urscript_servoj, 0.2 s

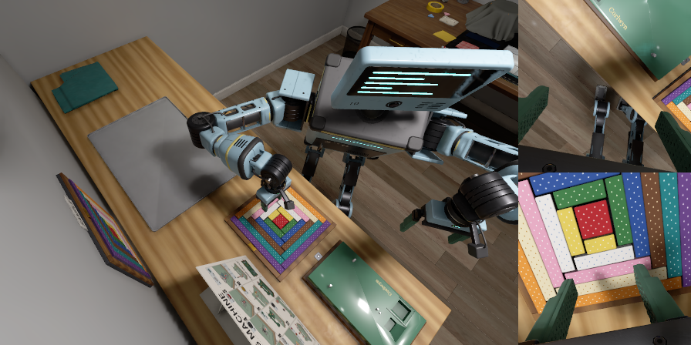R joints 121 56 -77 127 97 -100 13, 412 -235 106, -1 0 -100, 85 -53 -1, 59. L joints 156 37 -92 95 -61 105 -118, 479 183 295, 0 0 -100, 0 -100 0, 110. Torso joints 322. Base. Camera 825 -191 948, -52 -12 -85, -26 96 3
servoj([2.1177, 0.9788, -1.3403, 2.2161, 1.6949, -1.7458, 0.2350]) # right
rq_move(119) # right
servoj([2.7251, 0.6441, -1.6096, 1.6614, -1.0675, 1.8304, -2.0656]) # left
rq_move(0) # left
set_torso([0.322])
set_base([0.000, 0.000, 0.0000])

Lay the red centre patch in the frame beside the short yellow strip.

servoj([2.1103, 1.1571, -1.2965, 2.2995, 1.7341, -1.7618, 0.1452]) # right
